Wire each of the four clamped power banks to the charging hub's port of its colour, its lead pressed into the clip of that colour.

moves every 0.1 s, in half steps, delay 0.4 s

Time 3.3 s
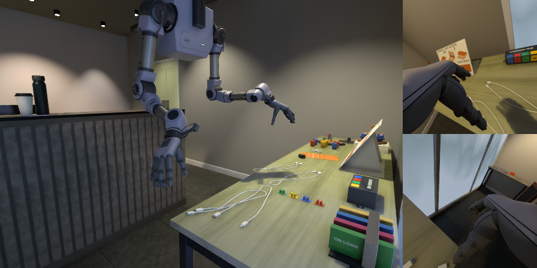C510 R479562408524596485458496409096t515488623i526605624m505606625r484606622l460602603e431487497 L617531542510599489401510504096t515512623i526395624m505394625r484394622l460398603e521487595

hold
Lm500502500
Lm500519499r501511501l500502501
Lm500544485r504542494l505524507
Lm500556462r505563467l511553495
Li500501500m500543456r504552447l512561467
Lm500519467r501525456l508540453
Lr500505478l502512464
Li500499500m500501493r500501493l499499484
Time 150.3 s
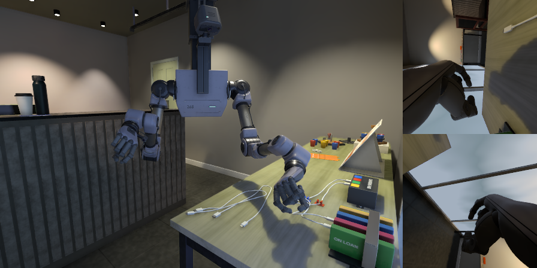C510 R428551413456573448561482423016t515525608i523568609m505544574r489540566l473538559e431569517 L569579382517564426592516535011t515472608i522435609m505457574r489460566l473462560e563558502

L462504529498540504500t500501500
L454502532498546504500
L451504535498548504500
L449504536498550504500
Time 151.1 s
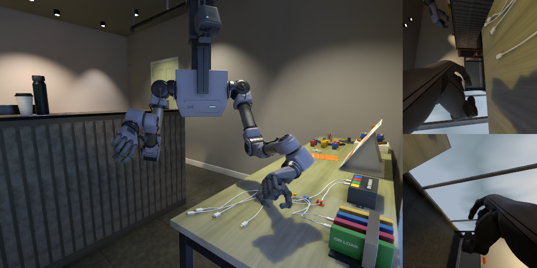C510 R428551413456573448561482423016t515525608i523568609m505544574r489540566l473538559e431569517 L555580391484563424598519495013t515473608i523434609m505457574r489460566l473462560e568558502

L451548532501546504500
L463540524500534503500
L476526514498522501500
L487514509
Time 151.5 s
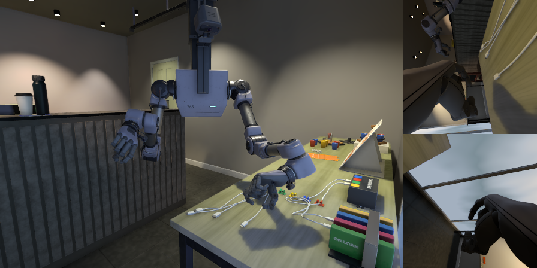C510 R428551413456573448561482423016t515525608i523568609m505544574r489540566l473538559e431569517 L543584399456560433589520459013t515473608i523434609m505457574r489460566l473462560e569554498

hold
hold
hold
L500506497
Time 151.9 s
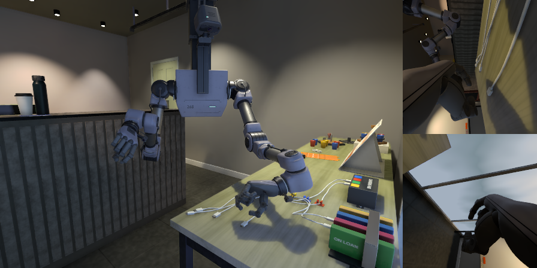C510 R428551413456573448561482423016t515525608i523568609m505544574r489540566l473538559e431569517 L535591404441558445577522440013t515473608i523434609m505457574r489460566l473462560e566549490

L500514497
L499524498
L499532498502502499500
L498532497
L499526496
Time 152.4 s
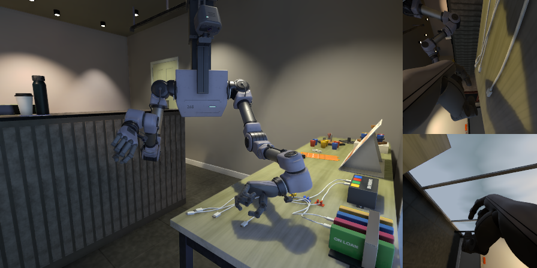C510 R428551413456573448561482423016t515525608i523568609m505544574r489540566l473538559e431569517 L535592404441559445577522440013t515473608i523434609m505457574r489460566l473462560e566548490

L500522500
L498518501
L500510500
L500504500
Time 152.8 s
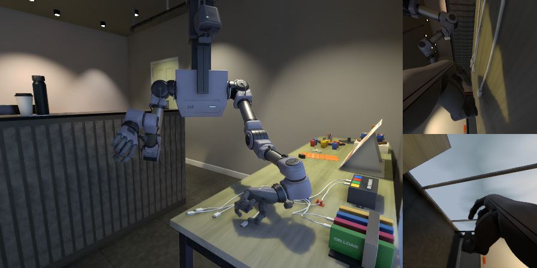C510 R428551413456573448561482423016t515525608i523568609m505544574r489540566l473538559e431569517 L535598404440559446577522440013t515473608i523434609m505457574r489460566l473462560e566544486

L502502499
L500502500
hold
hold
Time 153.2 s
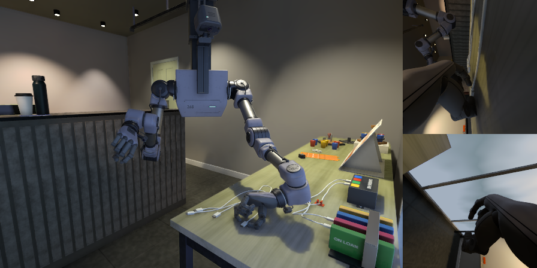C510 R428551413456573448561482423016t515525608i523568609m505544574r489540566l473538559e431569517 L535602404440559446577522440013t515473608i523434609m505457574r489460566l473462560e566541483

Lt501497500i500503500
Lt501495500i500505500
hold
Li500505500
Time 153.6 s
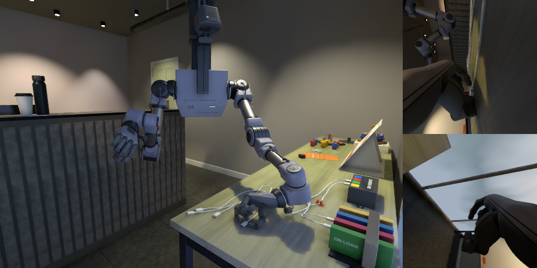C510 R428551413456573448561482423016t515525608i523568609m505544574r489540566l473538559e431569517 L535602403441559446577522440012t515473608i523434609m505457574r489460566l473462560e566541482

Li499505500
Lt500498500
Lt500498500i499505500
Lt500501500i500501500
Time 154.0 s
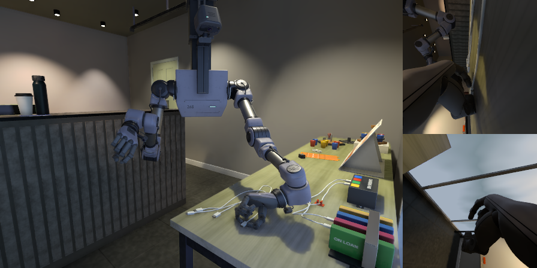C510 R428551413456573448561482423016t515525608i523568609m505544574r489540566l473538559e431569517 L535602403441559446577522440006t515469608i522439609m505457574r489460566l473462560e566541482

Lt501495497i500506496m500500499r500500499l500500499
Lt502488494i499511492m500500497r500500497l500500497
Lt503482491i499515489
Lt502488495i499511494m500500497r500500497
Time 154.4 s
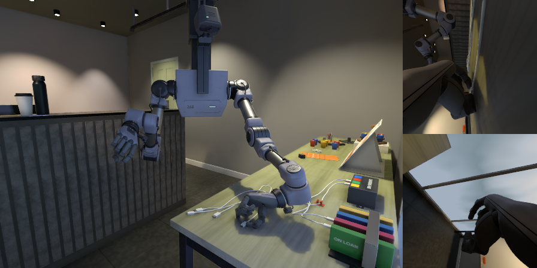C510 R428551413456573448561482423016t515525608i523568609m505544574r489540566l473538559e431569517 L535602403440559446577522440003t515467608i522443610m505457574r489460566l473462560e566541482

L500502500t501492498i499508497m500500497r500500497l500500498
L500504500i499507497m500500497l500500498
L500506500t502492497i500508496m500500497r500500497l500500498
Lt502490496i499510495m500500497r500499497l500500498
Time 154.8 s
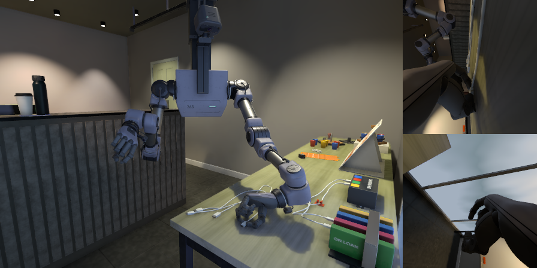C510 R428551413456573448561482423016t515525608i523568609m505544574r489540566l473538559e431569517 L535602403441559446577522440001t515466607i522444609m505457571r489460563l473462557e566541482

Lt502488495i499512494m500500497l500499498
Lt503487494i499513492m500500497r500499497l500499498
Lt503485493i499515491m500500497r500499498l500499498
Lt504483492i499517490m500499498
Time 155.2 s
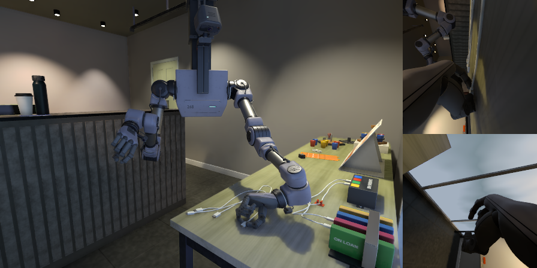C510 R428551413456573448561482423016t515525608i523568609m505544574r489540566l473538559e431569517 L535602403440559446577522440001t515466608i522444609m505456568r489460560l473462555e566540482

Lm500499498r500499499l500499499
L498502501498500501500m500499499r500499499l500499499
L498496501497500502500r500499499
L500480503493498507500
L501454502486498515500t503485492i499514490l500499499
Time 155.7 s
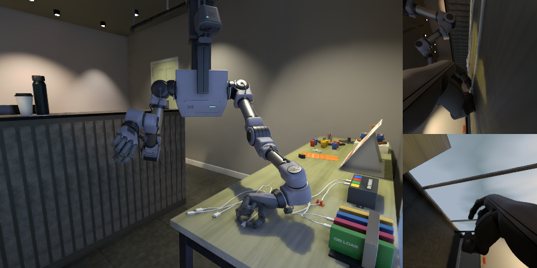C510 R428551413456573448561482423016t515525608i523568609m505544574r489540566l473538559e431569517 L535602403440559446577522440001t515466608i522444609m505456564r488458557l473461552e566539481

L502434503481500518500t502487493i499512492
L504420502477502523500t503485492i499514491
L501426502479502522500t503484491i499515489
L501444502484500516500t503483491i499516489
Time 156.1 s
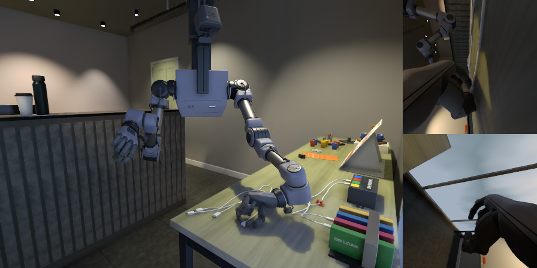C510 R428551413456573448561482423016t515525608i523568609m505544574r489540566l473538559e431569517 L535600403439556444576522440001t515466608i522444610m505455563r488457556l472460551e566543484

L498468501491500511500
L500488500496500505500
Lt503487493i499512492
Lt502492496i500508495m500499499
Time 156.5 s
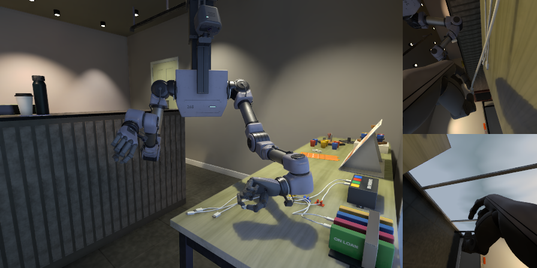C510 R428551413456573448561482423016t515525608i523568609m505544574r489540566l473538559e431569517 L535584403432538437573524436001t515466608i522444610m505455563r488457556l472460550e570550492

L500500500t502493496
L504500499500496500500
L514500502500490500500
L527502508503480500500
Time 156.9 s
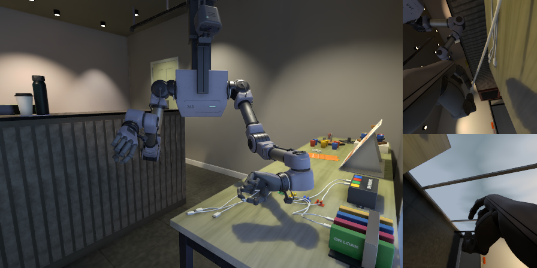C510 R428551413456573448561482423016t515525608i523568609m505544574r489540566l473538559e431569517 L535580404431533436572524435001t515466608i522444610m505455563r488457556l472460550e571551494

L541502513503468500500t502491496m500501501
L552502515502460499500
L556502517502456499500t502489495i499509494
L558502516503454500500t502487494i499511493
